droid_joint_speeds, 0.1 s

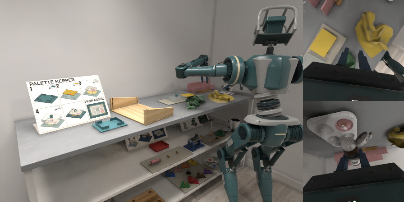R joints 54 14 -44 66 60 -54 -22, 668 -25 59, 50 59 -63, -77 64 -1, 30. L joints 75 68 -63 119 87 -83 14, 446 255 166, 31 -22 -93, -58 -81 0, 30. Torso joints 331. Base. Camera -1149 775 447, 96 -4 -27, -4 -100 0

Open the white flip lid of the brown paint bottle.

[0.00, 0.00, 0.00, 0.00, 0.00, 0.00, 0.00, 0.76, 0.00, 0.00, 0.00, 0.00, 0.00, 0.00, 0.00, 0.73, 0.000, 0.000, 0.000, 0.00]
